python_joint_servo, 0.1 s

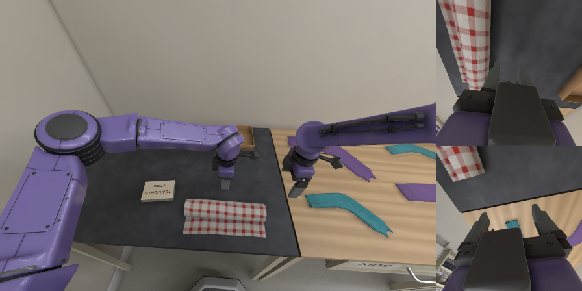R joints 152 16 13 115 -16 -51 -50, 458 -220 117, 0 0 -100, 100 -1 0, 94. L joints 108 16 67 95 81 85 -41, 465 2 85, 0 0 -100, 100 0 0, 39. Torso joints 699. Base. Head 4 46. Camera 131 5 616, 69 5 -72, 7 -100 0
right.servo_j([2.653, 0.280, 0.226, 1.999, -0.276, -0.895, -0.866])
right.gripper.move(0.094)
left.servo_j([1.880, 0.281, 1.177, 1.665, 1.421, 1.485, -0.722])
left.gripper.move(0.039)
torso.move(0.699)
base.move(0.000, 0.000, 0.000)
head.move(0.069, 0.802)

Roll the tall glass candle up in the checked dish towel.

left.servo_j([1.879, 0.290, 1.177, 1.707, 1.409, 1.472, -0.683])
